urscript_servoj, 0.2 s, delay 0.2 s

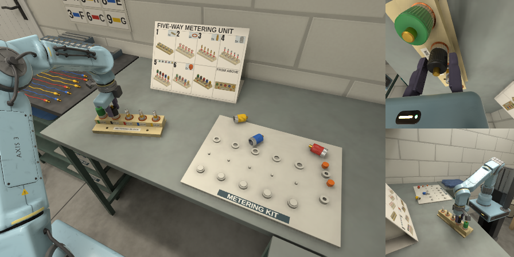R joints -44 44 -29 83 4 69 69, 584 266 77, 1 0 -100, 98 21 1, 37. Torso joints 445. Base. Camera 118 -313 599, 63 33 -70, 42 -91 -5
servoj([-0.7696, 0.7684, -0.5085, 1.4473, 0.0768, 1.2015, 1.2026])
rq_move(122)
set_torso([0.445])
set_base([0.000, 0.000, 0.0000])

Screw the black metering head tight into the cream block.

servoj([-0.6553, 0.7252, -0.2595, 1.4560, -0.1125, 1.1481, 0.5069])
